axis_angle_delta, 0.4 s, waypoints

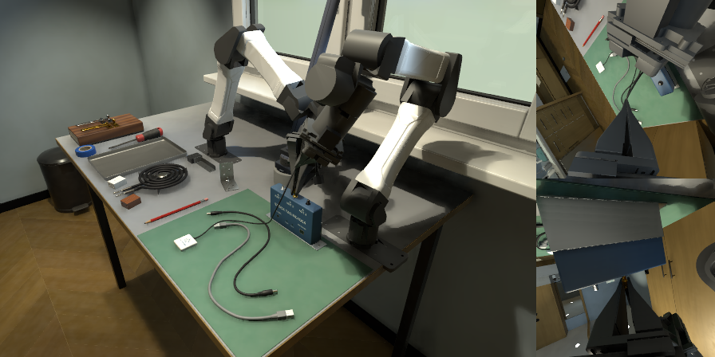R 153 175 108, 83 44 -34, -46 89 2, 7. L 181 209 199, 37 -35 -86, -57 64 -51, 0. Camera 623 645 513, -56 -67 -49, -77 64 -1

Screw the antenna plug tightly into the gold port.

right position: -0.7 0.5 -0.5; rotation: -0.09 0.06 0.99 6.7; gripper: 2.8
left position: 0.0 0.0 0.0; rotation: 0.28 -0.95 -0.11 0.1
